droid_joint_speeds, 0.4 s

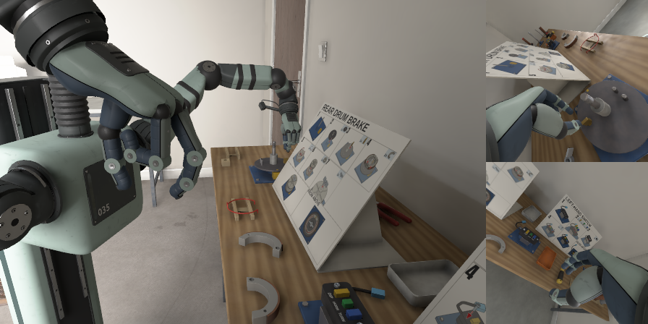R joints 170 42 52 85 83 -36 -63, 440 -299 309, -1 -1 -100, 98 17 -1, 39, tips 12 14 104, 20 65 105, 5 65 105, -8 34 55. L joints 162 52 -10 65 44 -78 -136, 401 529 95, -4 2 -100, -49 87 4, 7, tips 13 -25 104, 13 -52 105, 5 -37 56, -9 -35 51. Torso joints 540. Base. Camera 603 -529 421, -30 89 -33, 95 32 0

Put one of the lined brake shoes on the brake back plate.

[0.00, 0.00, 0.00, 0.00, 0.00, 0.00, 0.00, 0.52, 0.000, 0.000, 0.000, 0.000, 0.000, 0.000, 0.000, 0.000, 0.000, 0.000, 0.000, 0.000, 0.00, -0.02, -0.01, -0.01, 0.00, -0.02, 0.01, 0.90, 0.000, 0.000, 0.000, 0.000, -0.003, 0.000, 0.000, 0.003, 0.009, 0.000, 0.001, 0.007, 0.000, 0.000, 0.000, 0.000]
